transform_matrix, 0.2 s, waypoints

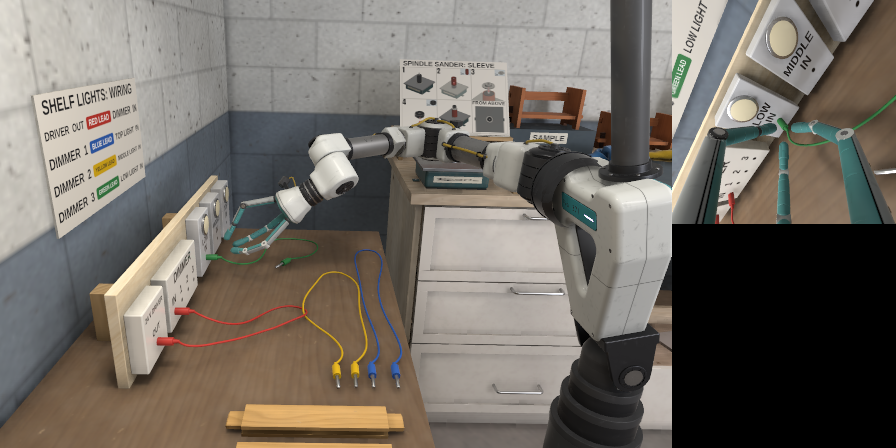R 757 -300 85, 82 5 -57, -57 -4 -82, 26, tips 0 -19 199, 17 10 200, -17 9 200. Base. Camera 541 757 529, -2 -94 -35, -100 1 3
matrix: 0.067 -0.568 0.820 0.757 -0.998 -0.044 0.051 -0.300 0.007 -0.822 -0.570 0.085; gripper: 0.026; thumb: 0.000 -0.019 0.199; index: 0.017 0.010 0.200; middle: -0.017 0.009 0.200
base: 0.000 0.000 0.000

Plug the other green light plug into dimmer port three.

matrix: 0.258 -0.605 0.753 0.722 -0.966 -0.163 0.200 -0.322 0.002 -0.779 -0.627 0.094; thumb: 0.000 -0.020 0.200
